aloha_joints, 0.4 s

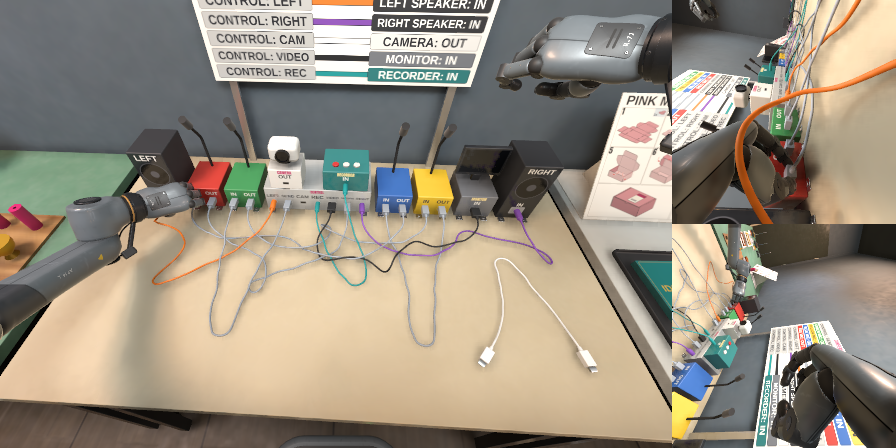R joints 72 117 -73 119 -26 22 82, 555 -270 394, 73 -3 -68, 28 93 26, 9, tips 17 29 107, 26 64 109, 6 44 75, -13 40 67. L joints 25 61 -48 64 -13 35 23, 673 363 38, 74 -4 -67, -20 94 -27, 2, tips 16 -33 123, 25 -59 124, 6 -44 68, -13 -40 60. Torso joints 630. Base. Head 0 50. Camera 127 0 600, 64 0 -77, 0 -100 0
[0.444, 1.071, -0.832, 1.120, -0.227, 0.603, 0.406, 0.02, 0.016, -0.033, 0.123, 0.025, -0.059, 0.124, 0.006, -0.044, 0.068, -0.013, -0.040, 0.060, 1.260, 2.038, -1.279, 2.079, -0.457, 0.391, 1.433, 0.09, 0.017, 0.029, 0.107, 0.026, 0.064, 0.109, 0.006, 0.044, 0.075, -0.013, 0.040, 0.067, 0.630, 0.000, 0.000, 0.000, -0.001, 0.874]

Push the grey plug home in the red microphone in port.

[0.481, 1.042, -0.854, 1.064, -0.229, 0.621, 0.407, 0.00, 0.019, -0.048, 0.118, 0.024, -0.045, 0.118, 0.006, -0.044, 0.063, -0.013, -0.041, 0.057, 1.257, 2.029, -1.277, 2.071, -0.463, 0.392, 1.438, 0.09, 0.017, 0.029, 0.107, 0.025, 0.064, 0.109, 0.006, 0.044, 0.075, -0.013, 0.040, 0.066, 0.630, 0.000, 0.000, 0.000, -0.001, 0.874]
